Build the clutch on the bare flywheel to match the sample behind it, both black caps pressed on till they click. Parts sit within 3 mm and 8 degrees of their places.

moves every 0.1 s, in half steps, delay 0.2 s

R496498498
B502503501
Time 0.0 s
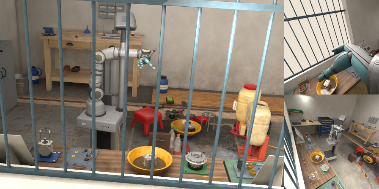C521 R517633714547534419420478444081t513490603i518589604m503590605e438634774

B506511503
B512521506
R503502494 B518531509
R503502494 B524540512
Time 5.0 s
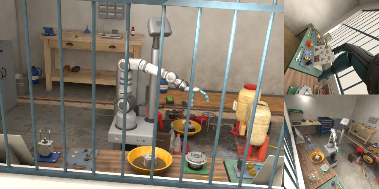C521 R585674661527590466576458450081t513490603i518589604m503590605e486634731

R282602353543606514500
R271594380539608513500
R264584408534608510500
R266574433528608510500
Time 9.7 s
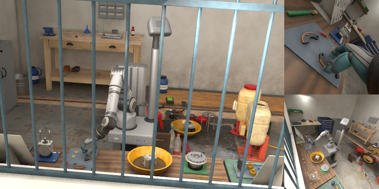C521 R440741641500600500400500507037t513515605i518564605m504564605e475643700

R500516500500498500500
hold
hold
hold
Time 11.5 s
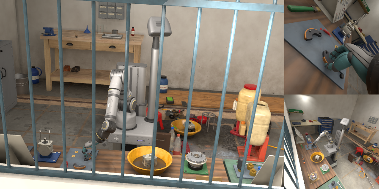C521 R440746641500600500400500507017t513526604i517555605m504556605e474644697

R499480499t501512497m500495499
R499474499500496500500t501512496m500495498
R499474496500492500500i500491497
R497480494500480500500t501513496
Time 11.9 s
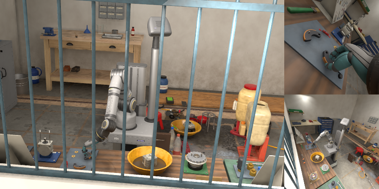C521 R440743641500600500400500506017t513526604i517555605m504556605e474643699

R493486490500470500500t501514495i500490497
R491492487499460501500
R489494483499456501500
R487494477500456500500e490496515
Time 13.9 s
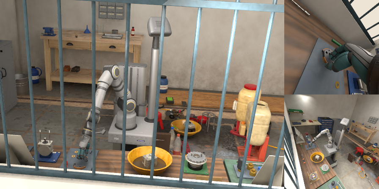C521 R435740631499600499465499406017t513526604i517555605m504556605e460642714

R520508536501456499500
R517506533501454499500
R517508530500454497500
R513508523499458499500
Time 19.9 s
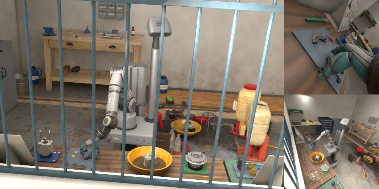C521 R442742638500600500401500484078t513494604i518585606m504584606e473642702

R499516499
R500508500
hold
hold
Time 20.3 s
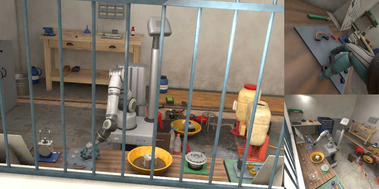C521 R442746638500600500401500483078t513494604i518585606m504584606e473643700

hold
Rt500506500i500496500m500495500
Rt500512500i500491500m500489500
Rt500510500i500490500m500489500
Rt500504500i500497500m500502500
Rt500498500i500498500
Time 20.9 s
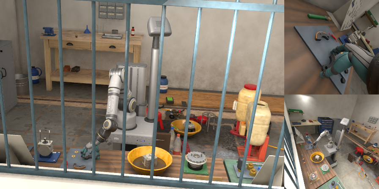C521 R442746638500600500401500483064t513502605i518578606m504578606e473643700

Ri499498499
hold
Rt500502500i500502500
Rt500509501i500498501m500497500
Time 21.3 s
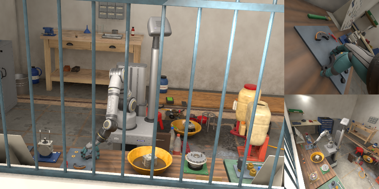C521 R442746638500600500401500483065t513500604i518575606m504581606e473643700

Rt500516500i500493500m500495499
Rt500518500i500490500m500494500
Rt500515499m500492500
Rt500515499i499494500m501488500
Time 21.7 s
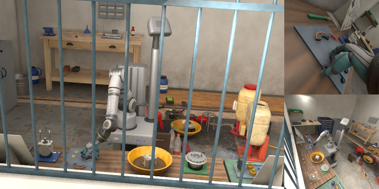C521 R442746638500600500401500483060t513505605i518572606m503581605e473643700

Rt500515498m501486499
hold
Rt500514499m501488500
Rt500512499i500499499m501491500
Rt499509499i500501499m502492500
R499494499t499506500i499502500m502493500
R499484499i499502500
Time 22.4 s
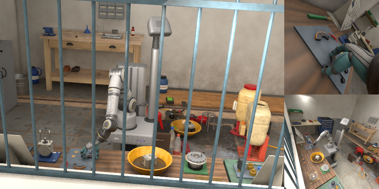C521 R442746638500600500401500483056t513507605i518567605m502582605e473643700

R500466497500498500500t499506500
R506444495500494500500t500508500i499500500m501490500
R517426486496484501500t500511500i499498500m501489500
R532416473493472504500
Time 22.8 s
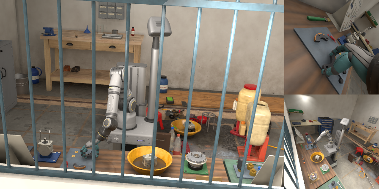C521 R442741637500600500402500482057t513506605i518569605m503582605e474641703

R547416462490462504500
R560422453488458505500t501513499i499498500m501489500
R570432446488456505500t501514499i499497500
R577442439488454505500
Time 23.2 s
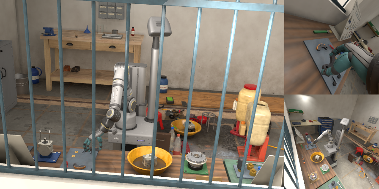C521 R450726631498600494407496463056t513506605i518568605m503582605e480637712

R584450435488454505500t500513499m501491500
R592458434488454505500t500512499i500498500
R597468434488454505500t500511499
R599476436488454505500t500510500i499499500m502491500
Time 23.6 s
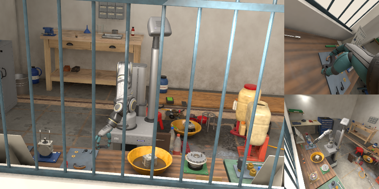C521 R462718622497599488419490442056t513507605i518568605m503582605e482636714

R600484440490454504500t500509500m502492500
R600490443490454504500i499500500
R601496447490454504500i499499500m501489500
R599500451490454504500t500511500i499498500e494512467
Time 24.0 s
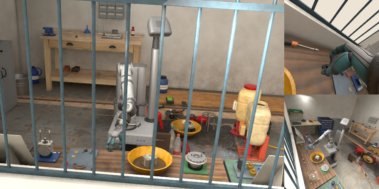C521 R482714609499598480442483420057t513506605i518568606m503582605e484637710

R598500455493454504500t500512499
R596500462494454505500t500514499i499498500
R595498467494452505500i499498500m501489500
R594498472494452505500t500513499m502491500
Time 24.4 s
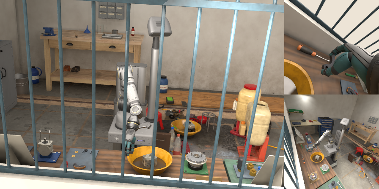C521 R500714601502597476467478408056t513506605i518568606m503582605e483639704

R593498477497454506500
R593498482498454507500t500511500i499499500m502491500
R590498488500454506500
R589498493500452506500t500510500
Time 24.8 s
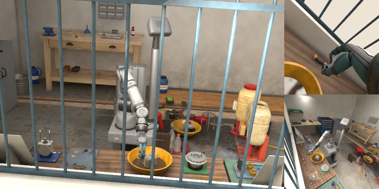C521 R515714597505597475492475403056t513506605i518568606m503582605e483641700

R586498499501454507500t500512499m501489499
R586498505501454507500t500515498i499496499m501488499e482528463
R585498509504454507500t500516498
R582498511504454507500t500515499m502491500
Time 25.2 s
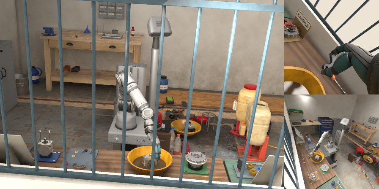C521 R534714597507597477524476406056t513506605i518568606m503582605e482646693

R580498518505454509500t500512500i499499500m502492500
R580498524505454509500t500509500i499501500m502492500
R578498528507454507500t500507500i499502500m501493500
R577498533507454507500i499501500
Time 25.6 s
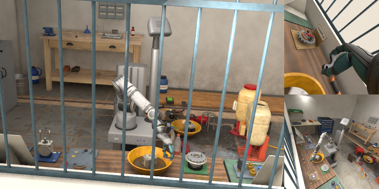C521 R547714599508598482547480414056t513506605i518568605m503582605e479651687

R574498538508454509500t500509500i499499500m501490500
R573498544508454509500t500510500i499498500m501489500
R572498548511454509500t501511500
R570498552511454509500
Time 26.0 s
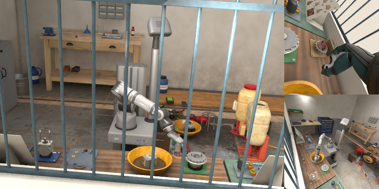C521 R562714607506599490573488432057t513506605i517568605m503582605e479660678

R570498561511454509500t501513499
R572500569510456507500t500513499i499498500e538534476
R570506572508464506500
R560514567507476504500m502491500
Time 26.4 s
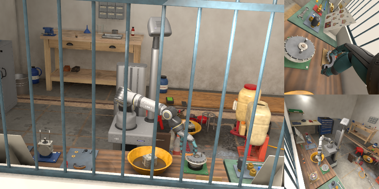C521 R575714617502600497589497455056t513506605i517568605m503582605e485666674

R542520551503486503500t500511499i499499500m502492500
R524520529501494501500
R508516512t499510500
R500508503t499509500i499499500
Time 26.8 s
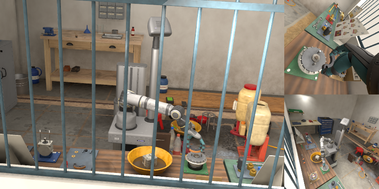C521 R583717627500600500594500465056t513506604i517568605m503582605e490668673

Rt500508500i499500500m502492500
Rt500509500m502490500
Rt501511500i499499500m501489500
Ri499498500
Rt501512499
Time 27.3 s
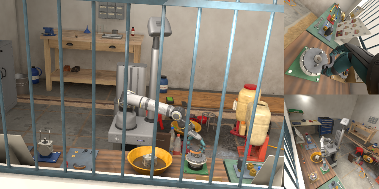C521 R584718627500600500594500465057t512506605i517568606m503582605e490668672

Rt500513499i499497500m502489499
Rt500514499
Rt500513500i499498500m502491500
Rt500512500i499499500
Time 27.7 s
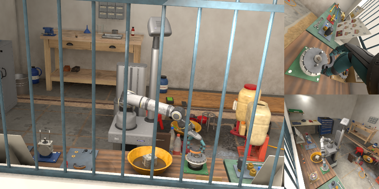C521 R584718627500600500594500465056t513506605i517568606m503582605e490668672

Rt500510500m501492500
Rt501512499i499498500m501488500
Rt501515498i499496499m501487499
hold
Rm502489500
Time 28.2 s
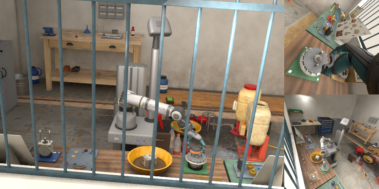C521 R584718627500600500594500465056t513506605i517568606m503582605e490668672

R497496500t500513499i499498500m502491500
Rt500510500i499500500m502492500
Rt500507500i499501500m502492500
R497498500t500506500i499501500m502493500
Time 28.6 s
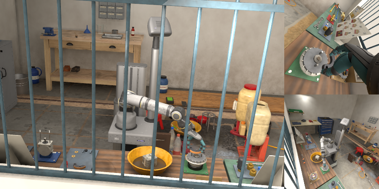C521 R583718627500600500594500465056t513506604i517568605m503582605e490668672

hold
Rt500508500m501492500
R499500501t500509500i499500500m501491500
R504510507500502500500i499499500
R511520512500504500500
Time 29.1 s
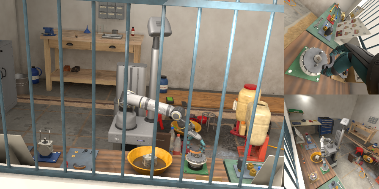C521 R583718627500600500594500465057t513506604i518569605m503582605e490668672

R514526515501506499500t500510500
R514524515501506499500
R508516509
R503506506500502500500
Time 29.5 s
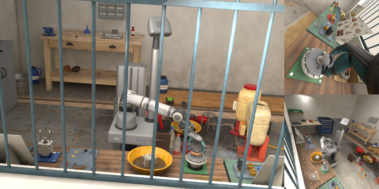C521 R585722629500600501593500463057t513506605i517568605m503582605e491668673

R499500501t500511499i499499500m502489499
hold
Rm502491500
Rt501510500m501492500
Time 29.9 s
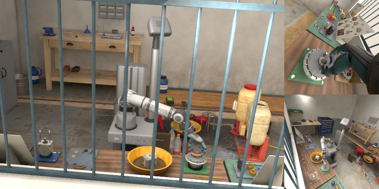C521 R586723630500600501592500461057t513506604i517568605m503582605e491668673

Rt501509500i499500500
Rt500508500i499501500m501492500
hold
hold
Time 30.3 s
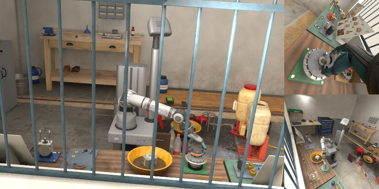C521 R586723630500600501592500462057t513506604i517569605m503582605e491668673

R499498501499500501500i499500500
R500500503493500504500
R500500503490500504500m502492500
R500502503490500504500t500509500
R499504501491500503500
R499508501
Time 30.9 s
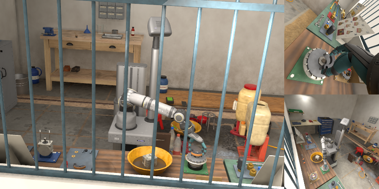C521 R586724630498600497592501461057t513506604i517569605m503582605e492667674

R497510500
R497510500500500500500t500510500i499499500m501491500
R497510500
R499510501
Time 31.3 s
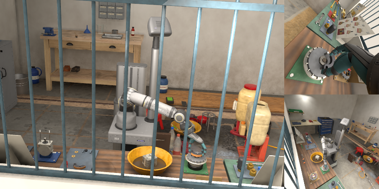C521 R586726630497600494592500462057t513506605i518569605m503582605e492666674

R499512501m502490500
R499512501t501511500i499498500m502489500
R497512500
R497510500
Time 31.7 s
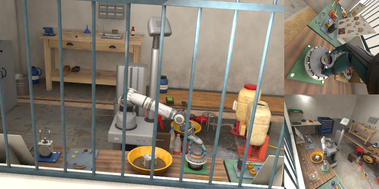C521 R586728630497600494592501462057t513506605i517568605m503582605e493666674

R497508500t501512499
Rt501514499i499497500m501488500
hold
Rt501513499m501490500
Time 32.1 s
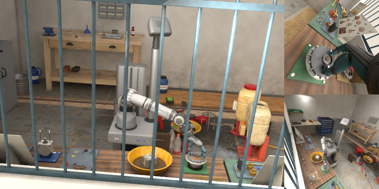C521 R586730630497600494592501462056t513506605i518568606m503582605e493667674

Rt501512499
hold
Rt500506500i500499500m501495500
Rt499500500i500499500m500499500
Rt500499500i500501500m500501500
Rt500499500i500502500m500502500
Rt500498500i500503500m500502500
Rt500497500i500504500m500502500
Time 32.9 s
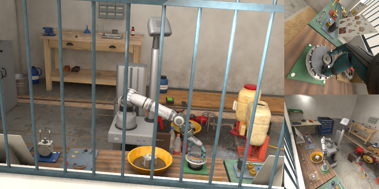C521 R586730630497600494592501462059t513505605i518569606m503584605e493667674

Rt500490500i500515499m501505500
Ri500515499
Ri500510500
Ri500502500
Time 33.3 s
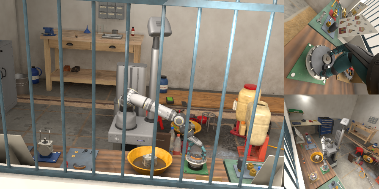C521 R586730630497600494592501462073t513498605i518579606m503588605e493667674

Rm500499500
Rm500498500
R500494500m500496500
R500484500m500496500
R494466497500502500500
R489448491499504499500e488490505
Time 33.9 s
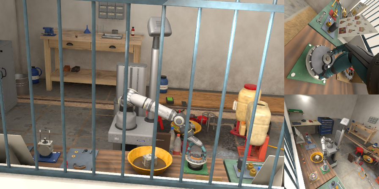C521 R586729630497600494592501462079t513494605i518584605m504587605e493666674

R473438476496512496500
R453438459492522491500
R437446447488532487500
R431460444486538485500
